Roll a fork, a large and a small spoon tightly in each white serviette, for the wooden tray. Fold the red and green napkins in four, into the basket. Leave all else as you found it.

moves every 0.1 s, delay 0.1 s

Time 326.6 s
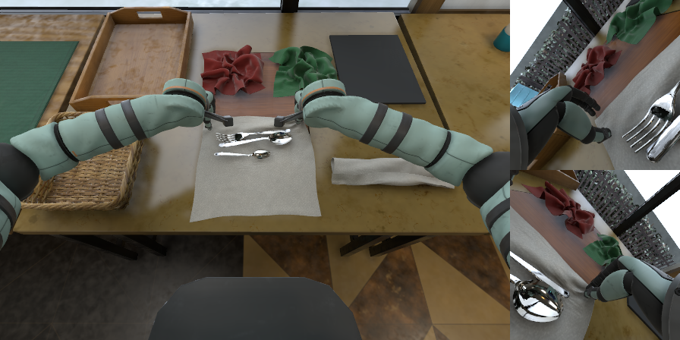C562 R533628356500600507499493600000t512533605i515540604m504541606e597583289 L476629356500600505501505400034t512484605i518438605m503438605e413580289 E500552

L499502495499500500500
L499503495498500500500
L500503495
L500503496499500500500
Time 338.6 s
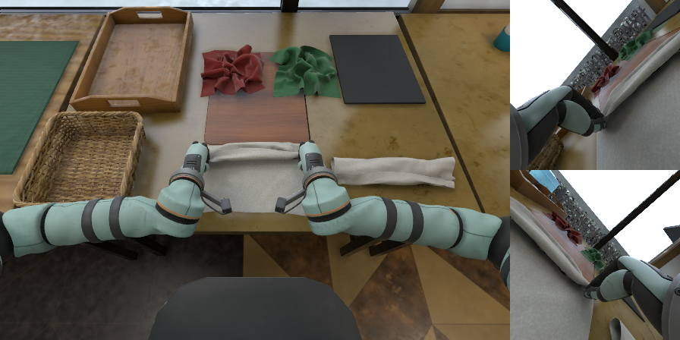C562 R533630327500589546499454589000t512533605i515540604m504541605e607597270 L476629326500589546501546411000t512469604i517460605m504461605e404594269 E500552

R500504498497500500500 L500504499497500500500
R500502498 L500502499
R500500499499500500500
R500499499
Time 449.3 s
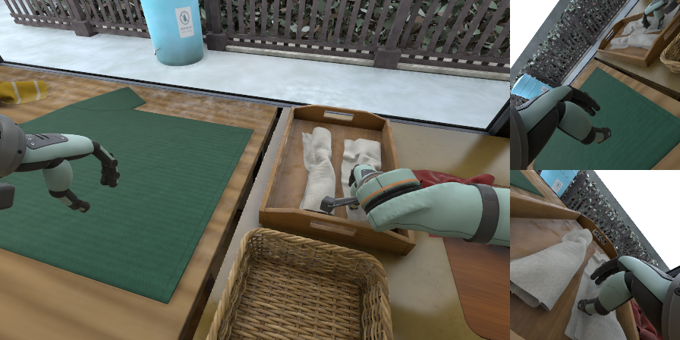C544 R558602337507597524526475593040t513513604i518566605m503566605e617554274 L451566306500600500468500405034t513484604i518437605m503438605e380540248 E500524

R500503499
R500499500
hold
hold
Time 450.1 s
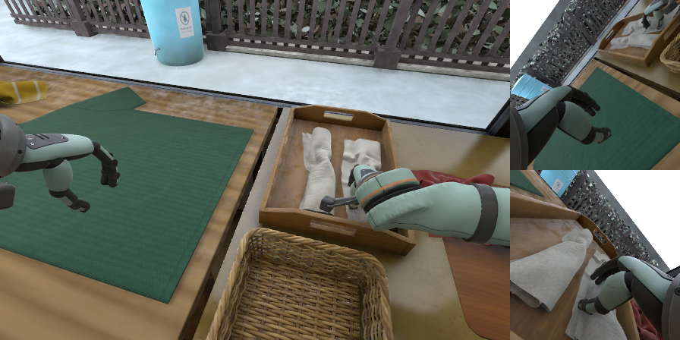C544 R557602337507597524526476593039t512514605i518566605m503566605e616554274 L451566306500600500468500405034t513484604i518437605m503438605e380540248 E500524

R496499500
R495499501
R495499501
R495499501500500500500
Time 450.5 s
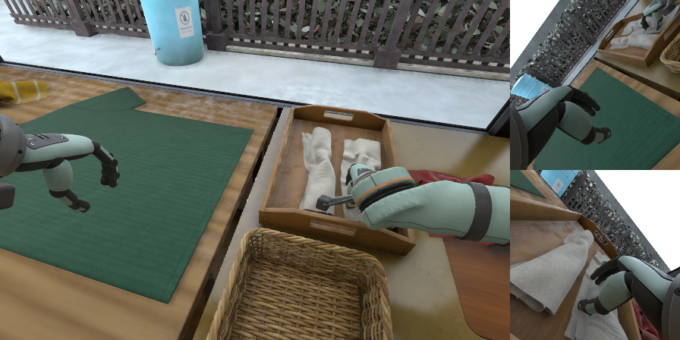C544 R555602338507597523526476594040t512513605i518566605m503566605e615554275 L451566306500600500468500405034t513484604i518437605m503438605e380540248 E500524

R496499501t502499500
R496499501
R495498500
R495498500
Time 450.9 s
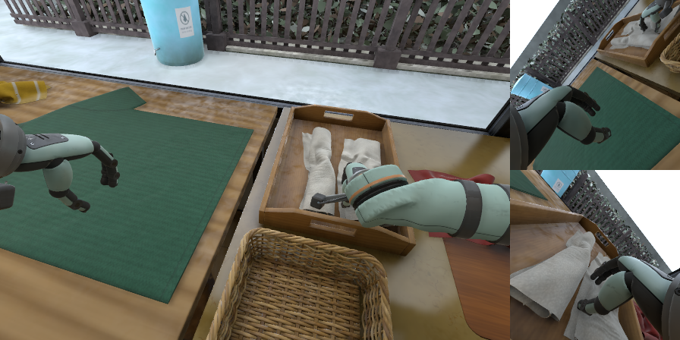C544 R553602338507597523526476594041t513512605i518566605m503566605e613555277 L451566306500600500468500405034t513484604i518437605m503438605e380540248 E500524

R496498501
R497495500t499501500
R499492499
R500490499
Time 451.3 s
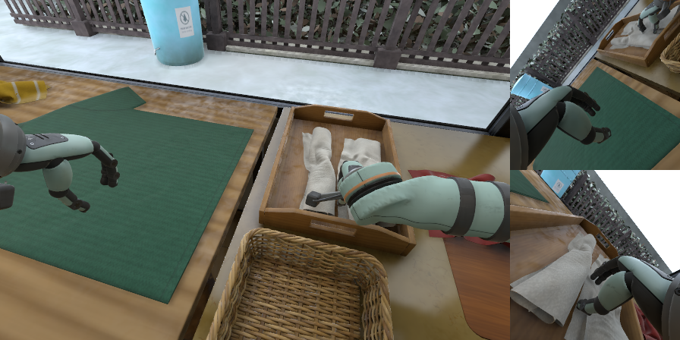C545 R552600339507597523526476594041t513513605i518566605m503566605e612554277 L451566306500600500468500405034t513484604i518437605m503438605e380540248 E500524

R500490499
R500490499
R501491499
R501494499
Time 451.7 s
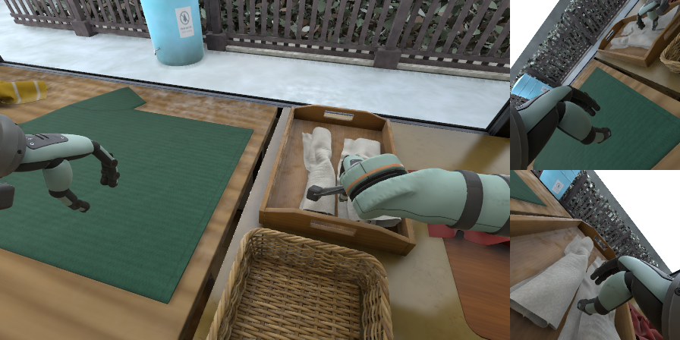C544 R552597339507597523526476594040t513513605i518566605m503566605e612553277 L451566306500600500468500405034t513484604i518437605m503438605e380540248 E500524

hold
R500498499
hold
R501497499499499500500t500497500i500503500m500503500
R505489501495494499500t500492500i500508500m500509500
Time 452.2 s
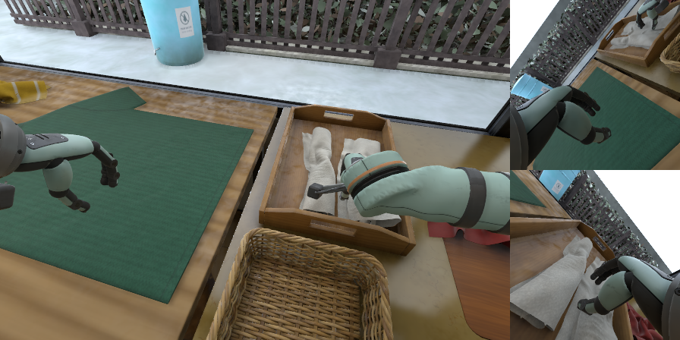C545 R552596339507597523525476594041t513513605i518566605m503566605e613552277 L451566306500600500468500405034t513484604i518437605m503438605e380540248 E500524

R509480502491489499500t500489500i500510500m500511500
R511475503490487499500m500508500
R511476503491487499500
R508484502494485498500
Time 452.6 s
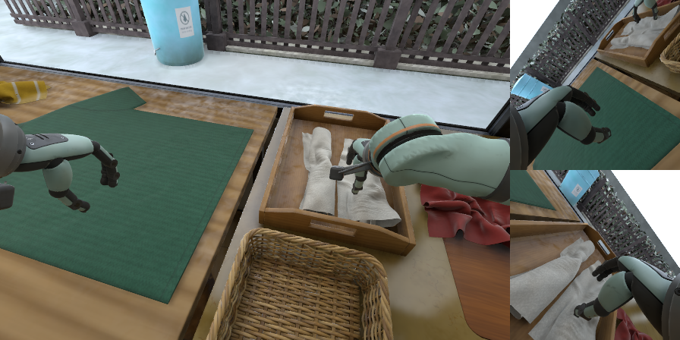C544 R556587340506599510507489599061t513503605i518576605m503576605e617545274 L451566306500600500468500405034t513484604i518437605m503438605e380540248 E500524

R506494502498483497500
R506498502500483498500
R506499501501483498500
R506499501501482497500
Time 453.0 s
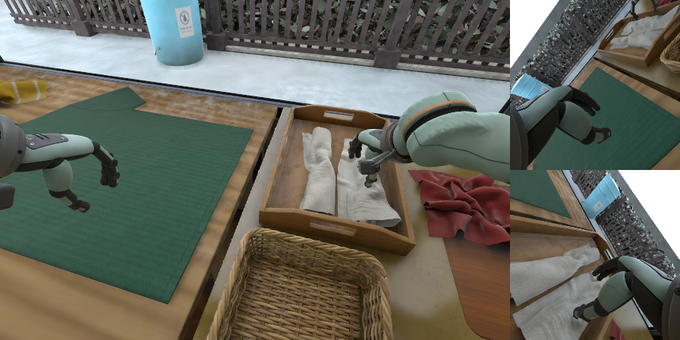C545 R559586341507599510481491598062t513502605i518576605m503576605e621545269 L451566306500600500468500405034t513484604i518437605m503438605e380540248 E500524

R506499501500482497500
R506498501500483498500e505498494
R505498501501483498500
R506499502501482497500
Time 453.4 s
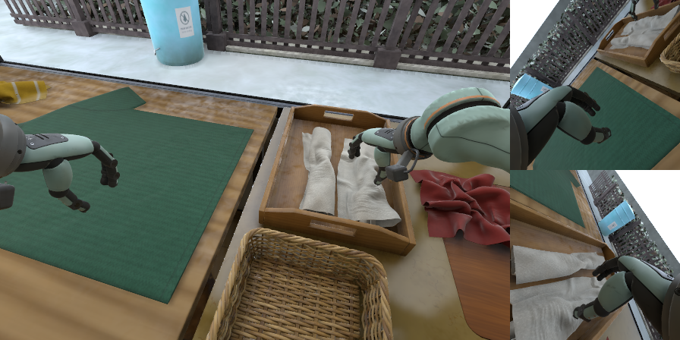C544 R561586342508599513455492589062t513502605i518576605m503576605e624544266 L451566306500600500468500405034t513484604i518437605m503438605e380540248 E500524

R506499502500482497500
R506499501500482498500
R506498501501482498500
R505498501501483497500
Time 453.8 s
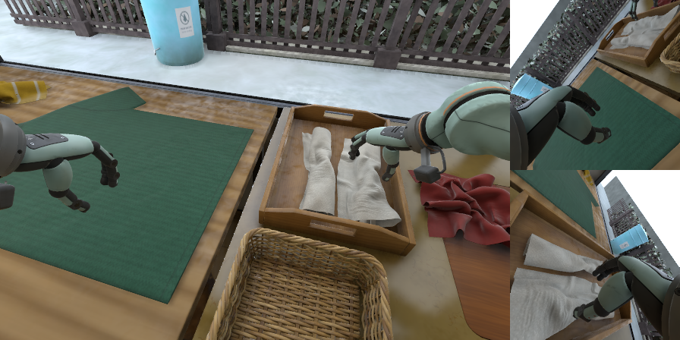C545 R564586343507598516432493573062t513502605i518576605m503576605e625545265 L451566306500600500468500405034t513484604i518437605m503438605e380540248 E500524

R505499501500483497500
R506499502500482498500
R506498502501482498500
R505498501501482497500
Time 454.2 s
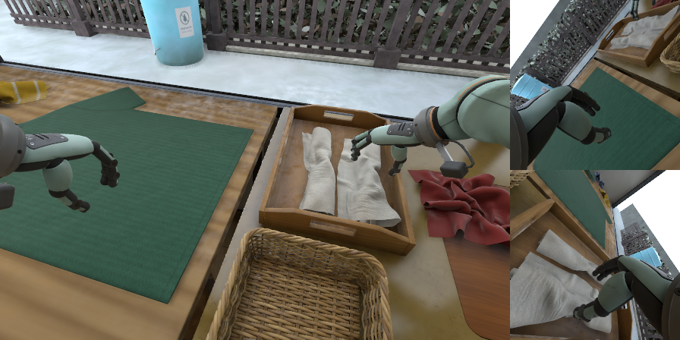C545 R566586345506598518415496553062t513502605i518576605m503576605e625547265 L451566306500600500468500405034t513484604i518437605m503438605e380540248 E500524

R505499501500482497500
R505499501500483497500
R505499501501484497500
R503498500501490498500
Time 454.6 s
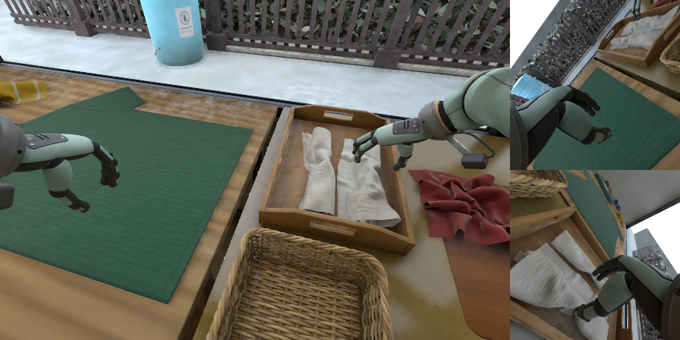C545 R568586346505598520404499529062t513502605i518576605m503576605e622549268 L451566306500600500468500405034t513484604i518437605m503438605e380540248 E500524

R501498499
hold
R500498499500500500500
hold
R500500499t500503500i500497500m500497500
R501504499499500499500m500499500
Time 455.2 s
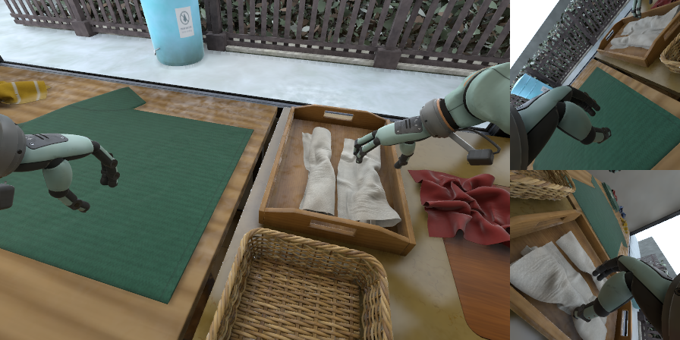C545 R568586346505598521403500526062t513502605i518576605m503576605e622550268 L451566306500600500468500405034t513484604i518437605m503438605e380540248 E500524

R501509499498500499500t500508500i500494500m500497499
R500511499498500499500t500501500i500499500m500499500
R500511499498500499500i500501500
R500511499
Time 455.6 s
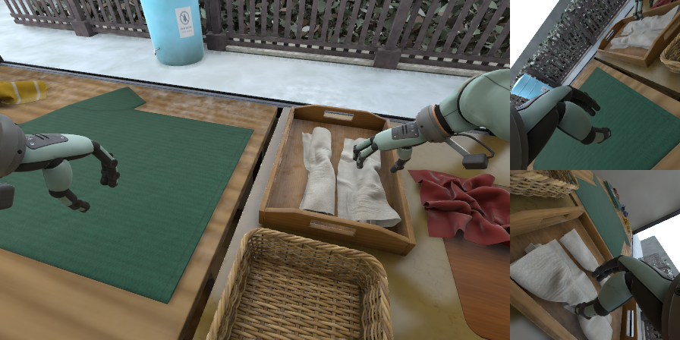C545 R569591346507598518403502526054t513506605i518572605m503574605e621551269 L451566306500600500468500405034t513484604i518437605m503438605e380540248 E500524

R500511499499501499500t500499500
R501511499
R500510499
R500510499
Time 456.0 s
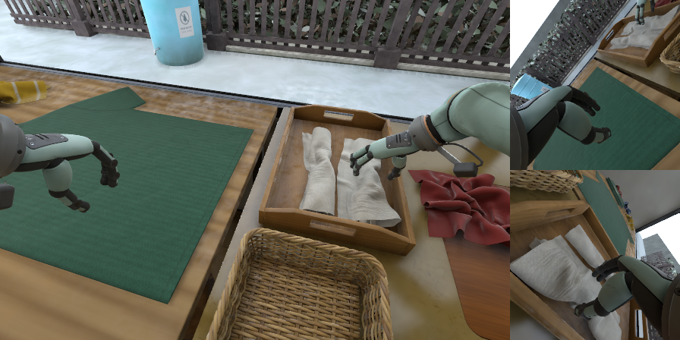C545 R569596346508598516404503527056t513505605i518574605m503574605e621554270 L451566306500600500468500405034t513484604i518437605m503438605e380540248 E500524

R500510499
R500508499
R500504499
R500503499
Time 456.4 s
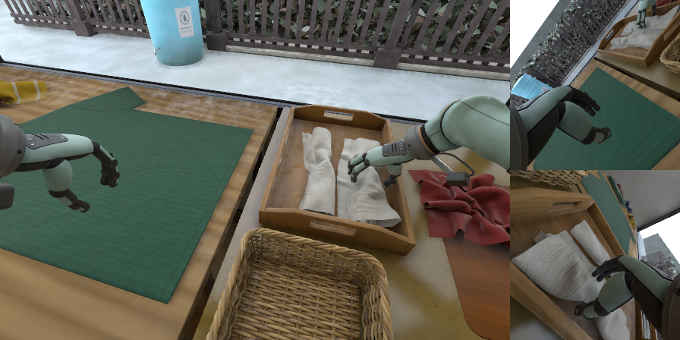C545 R569601346508598516404503527056t513505605i518574605m503574605e621556269 L451566306500600500468500405034t513484604i518437605m503438605e380540248 E500524

R500503499e497500503
hold
hold
hold
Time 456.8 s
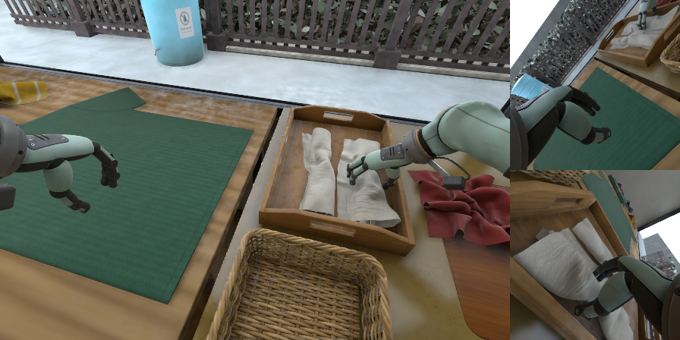C544 R569602346508598516404503527056t513505605i518574605m503574605e621556270 L451566306500600500468500405034t513484604i518437605m503438605e380540248 E500524

hold
R500499498500500501500t500505500i500495500m500495500
R500499498500500502500
R500499499501500502500i500495500m500495500
Rt500504500i500495500m500495500
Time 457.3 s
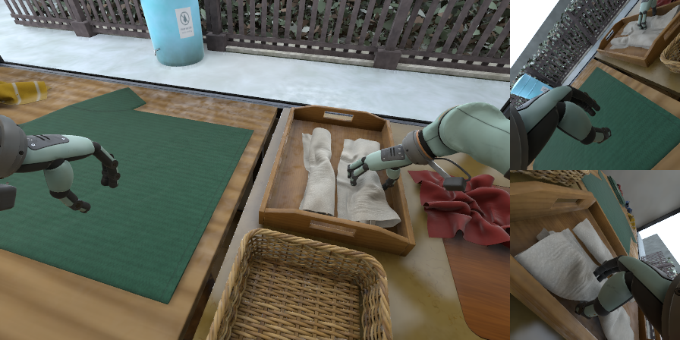C544 R569602346506598516404502527049t513509605i518569605m503570605e621556269 L451566306500600500468500405034t513484604i518437605m503438605e380540248 E500524

Rt500504500i500495500m500495500
Rt500504500i500495500m500495500
Rt500504500i500495500m500495500
Rt500504500i500495500m500495500
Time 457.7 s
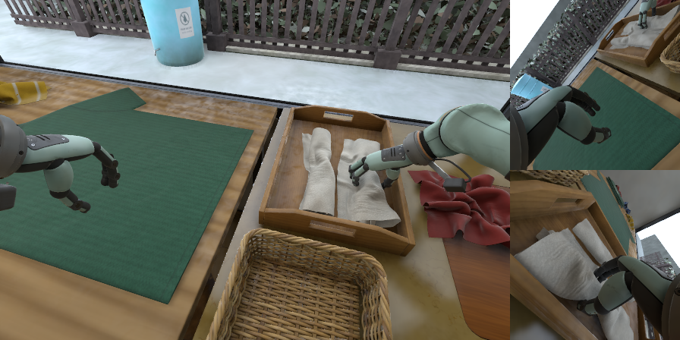C544 R569603346506598517404501527039t513513605i518564605m504564605e621556269 L451566306500600500468500405034t513484604i518437605m503438605e380540248 E500524

Rt500504500i500495500m500494500
Rt500504500i500495500m500494500
Rt500505500i500495500m500494500
Rt500505500i500495500m500494500
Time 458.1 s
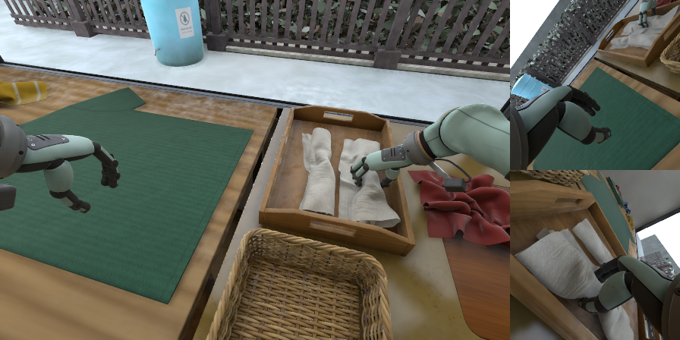C544 R569603346506598517404501527028t513517605i518558605m504557606e621556269 L451566306500600500468500405034t513484604i518437605m503438605e380540248 E500524

Rt500505500i500495500m500494500
Rt500505500i500495500m500494500
Rt500506500i500495500m500494499
Rt500506500i500495500m500493499
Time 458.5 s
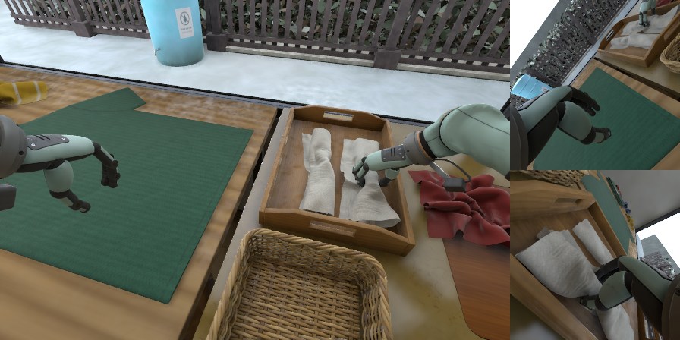C544 R569603346506598517404501527018t513521605i518552605m504552606e621556269 L451566306500600500468500405034t513484604i518437605m503438605e380540248 E500524

Rt500507499i500495500m500493499
Ri500495500m500494500
Rt500502499i500494500m500493499
Ri500494500m500493499
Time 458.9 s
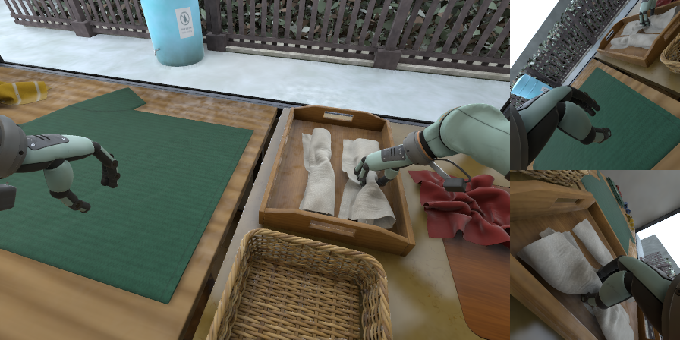C544 R569603346506598517404501527009t512525605i518547606m503547607e621556269 L451566306500600500468500405034t513484604i518437605m503438605e380540248 E500524

Ri500493499m500492499
Rt501504500i500496499m500498499
Rt501510498i499495498m500497498
Rt501516496i499493497m501496497
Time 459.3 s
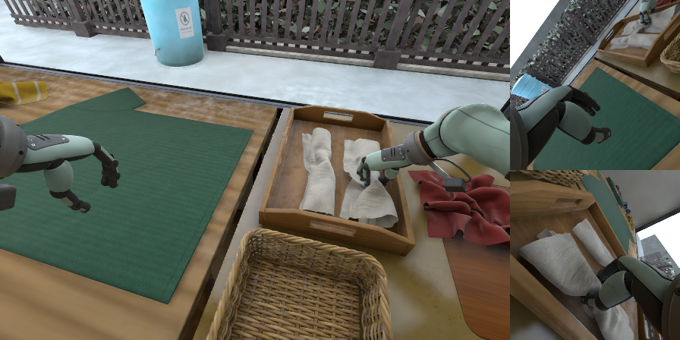C544 R569603346506598517404501527006t512523605i518542605m503542606e621557269 L451566306500600500468500405034t513484604i518437605m503438605e380540248 E500524

R500497499t501517495i499491496m501494497
R500495499
R500494499t502513496i499493497m500495498
R500494499t501510497i499495498m500497498
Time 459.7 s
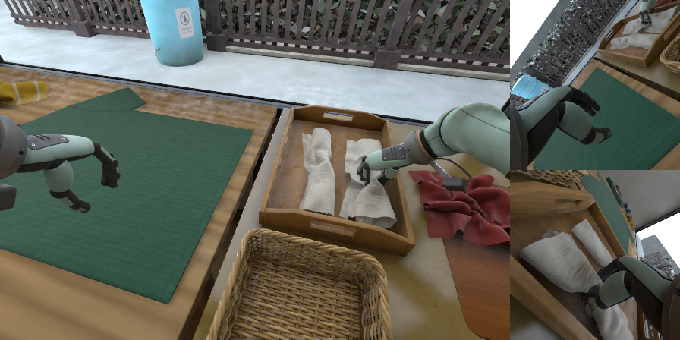C544 R569602346506598517404501527002t512526605i518541605m504541605e621556269 L451566306500600500468500405034t513484604i518437605m503438605e380540248 E500524

R500493499
R500491498t501510497
R500490498t501510497i500493497
R500490499t501511497
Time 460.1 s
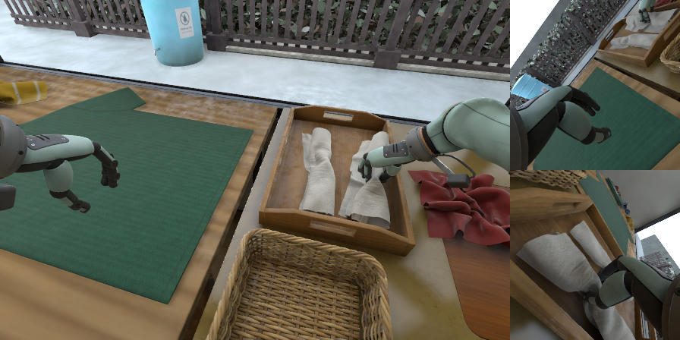C544 R569599346506598517404501527002t512527604i517541605m504541605e621555269 L451566306500600500468500405034t513484604i518437605m503438605e380540248 E500524

R500491499t501512497i500493497m500496499
R500491499t501513496i499492497m500496498
R500491499
R500490499
